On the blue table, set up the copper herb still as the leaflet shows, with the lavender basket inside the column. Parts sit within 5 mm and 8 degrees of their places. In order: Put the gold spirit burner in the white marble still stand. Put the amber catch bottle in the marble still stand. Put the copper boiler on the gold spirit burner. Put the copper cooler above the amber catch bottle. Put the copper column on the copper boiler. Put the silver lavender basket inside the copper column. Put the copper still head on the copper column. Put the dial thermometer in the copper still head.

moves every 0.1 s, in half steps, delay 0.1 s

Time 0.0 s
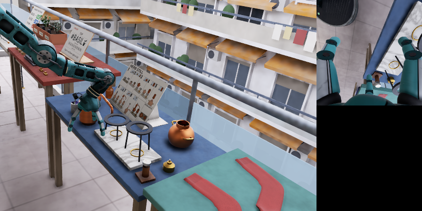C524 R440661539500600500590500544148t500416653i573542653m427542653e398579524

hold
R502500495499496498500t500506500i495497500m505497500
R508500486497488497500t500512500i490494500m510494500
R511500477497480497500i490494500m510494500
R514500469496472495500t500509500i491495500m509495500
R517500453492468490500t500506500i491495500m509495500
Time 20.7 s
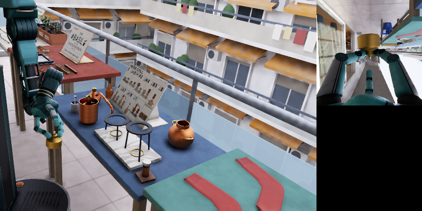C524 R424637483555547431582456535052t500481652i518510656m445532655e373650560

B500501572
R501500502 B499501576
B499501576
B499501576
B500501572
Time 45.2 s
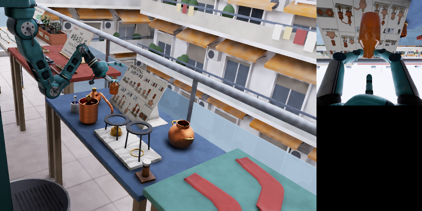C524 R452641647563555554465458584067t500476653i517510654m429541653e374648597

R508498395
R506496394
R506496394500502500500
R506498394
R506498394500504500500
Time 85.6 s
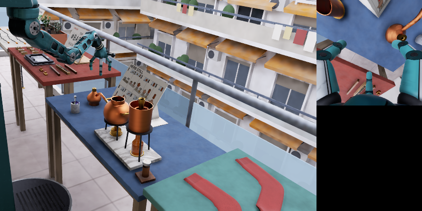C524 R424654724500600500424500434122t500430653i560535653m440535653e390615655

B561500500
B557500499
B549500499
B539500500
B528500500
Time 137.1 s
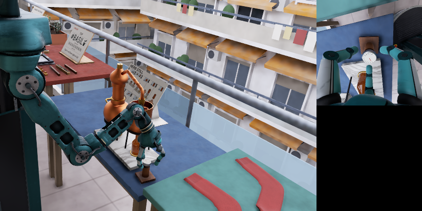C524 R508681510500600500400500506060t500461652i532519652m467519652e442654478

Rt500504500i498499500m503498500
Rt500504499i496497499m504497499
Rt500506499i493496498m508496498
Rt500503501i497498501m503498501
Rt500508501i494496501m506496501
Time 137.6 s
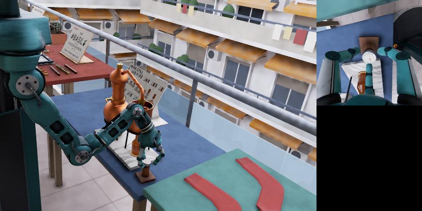C524 R508681510500600500400500506044t500468651i526515651m475515651e442654478

Rt500510501i493496502m508496502
Rt500512500i491495500m508495500
Rt500503499i495497498m505497498
Rt500506497i491495495m510494495
Rt500511494i485491491m516491491
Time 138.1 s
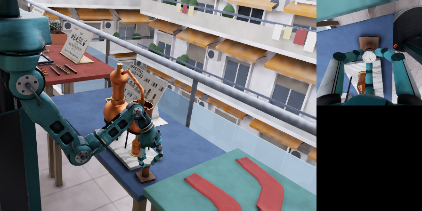C524 R508681510500600500400500506033t500475652i521512652m479512653e442654478

Ri484491492
R500494500
R500482500
R500474500
R500472500
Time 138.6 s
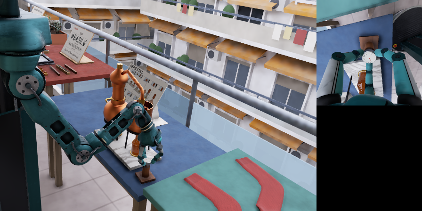C524 R508678510500600500400500506031t500476652i521512652m480512652e443653479

R500472500
R500472500
R500472500
R500472500
R503464501
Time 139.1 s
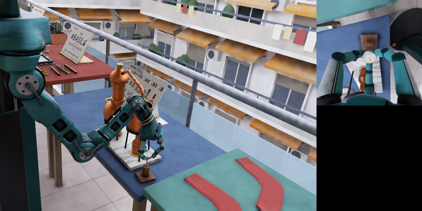C524 R508670510500600500400500506031t500476652i521512652m480512652e446651481

R508452505
R522438513
R536426523
R545418535500498500500
R545416547500494500500
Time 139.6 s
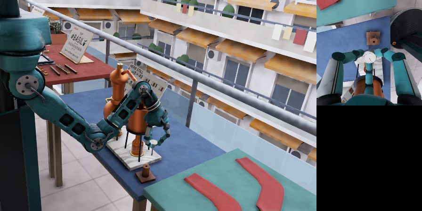C524 R515654515500600500400500506031t500476652i521512652m480512652e458640489

R537414559500492500500
R526414565500490500500
R514414567499488498500
R504414569501486497500
R494414570502486499500
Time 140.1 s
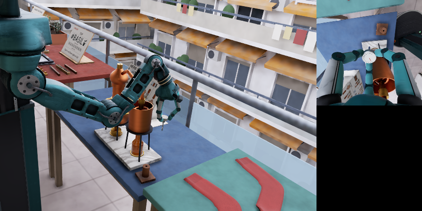C524 R521628535500600500400500494031t500476652i521512652m480512652e467619502

R483416570502484499500
R472420570500482500500
R465424573500482500500
R457430573502482499500
R447438575502480499500
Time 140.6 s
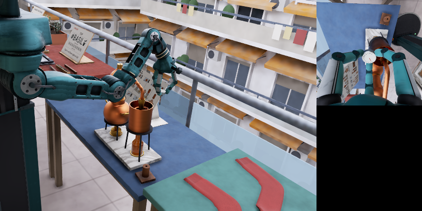C524 R514609552500600500402500480031t500476652i521512652m480512652e465599515

R438446574502478499500
R435450573502476499500
R433452572500478500500
R431454572500478500500
R428454571500476500500
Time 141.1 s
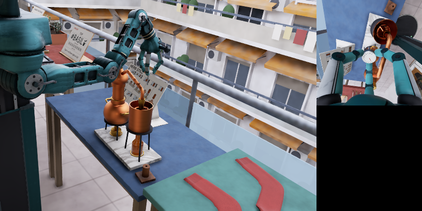C524 R496596572500600500409500460031t500476652i521512652m480512652e455585526

R427454567500476500500
R424450560502478499500
R418448549503478501500
R419452536503480501500
R423462522500482500500
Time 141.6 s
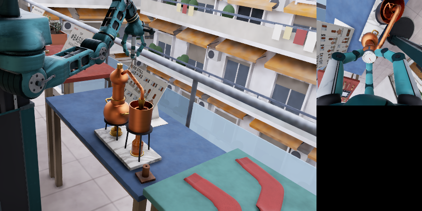C524 R475583587500600500419500441031t500476652i521512652m480512652e442571533

R436476517500486500500
R456492518500488500500
R475500518501492502500
hold
R498500501
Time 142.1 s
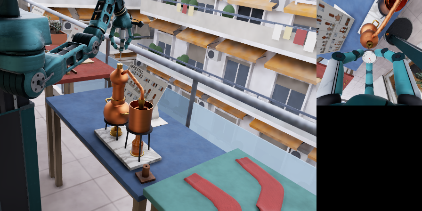C524 R464580592500600500425500434031t500476652i521512652m480512652e436569535

hold
hold
hold
R499502498
R501504496503500501500
R502506495
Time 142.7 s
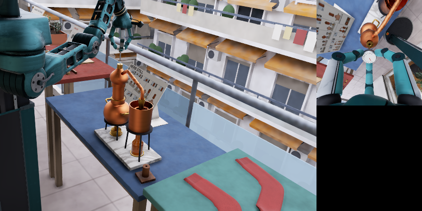C524 R464581591499600500425500434031t500476652i521512652m480512652e436570535

R502508495503500501500
R502518495503500501500
R501530497503500501500
R500544500
R500548500
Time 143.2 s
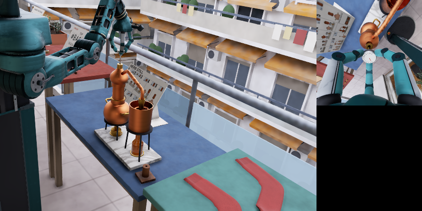C524 R465586590498600503425501434031t500476652i521512652m480512652e437579535

R500544500
R500534500
R500520500
hold
hold
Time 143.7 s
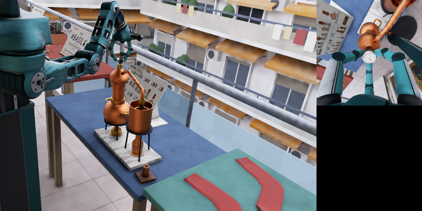C524 R465595591498600503425501434031t500476652i521512652m480512652e437586535

R498498501t500508497i489494495m511493495
R500496500t500503499i496498499m504498499
Rt500499500i501500500m499500500
Rt500499500m499501500
Rt500498500i501501500m499501500
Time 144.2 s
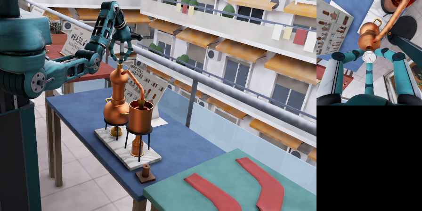C524 R465594591498600503425501434034t500474652i522513652m478513652e437585535

Rt500498500i502501500m498501500
Rt500494500i505503500m494503500
R498490501t500496500i504502500m496503500
R498472501t500491500i508505500m492505500
R499450498t500487500i511506500m489506500
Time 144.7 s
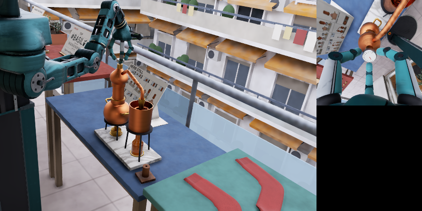C524 R464592591498600503425501434046t500468652i527516652m473516653e437583535

R499432498t500483500i515509500m485509500
R499424498t500482500i516509500m484510500
R499428498t500482500i517510500m483510500
R500440500t500482500i517510500m483510500
R500456500t500482500i517510500m483510500
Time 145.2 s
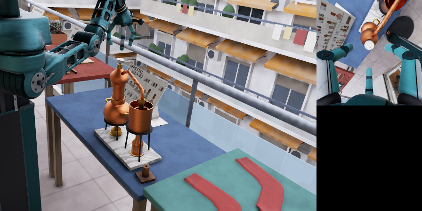C524 R464572590498600503425501434105t500439652i552530653m448530653e437564534

R500472500t500484501i517510500m484510500
R500486500t500481500i516509500m484509500
Rt500488500i513507499m487508499
Rt500492500
Rt500495500i503502500
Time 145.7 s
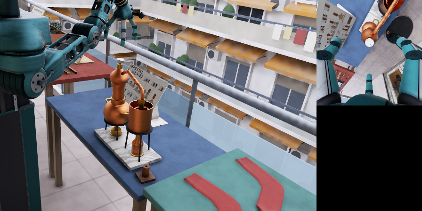C524 R464570590498600503425501434148t500418653i572541652m428542652e436559533

Rt500497500
hold
Rt500501500
hold
hold
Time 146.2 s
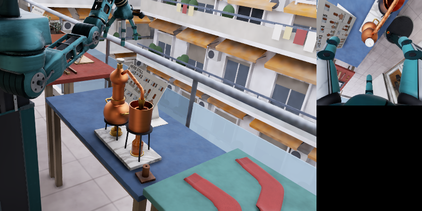C524 R464570590498600503425501434148t500416653i573542653m427542652e436559533

hold
hold
hold
hold
hold
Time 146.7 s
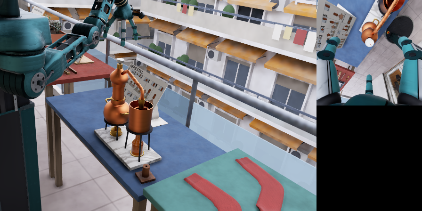C524 R464570590498600503425501434148t500416653i573542653m427542652e436559533

done
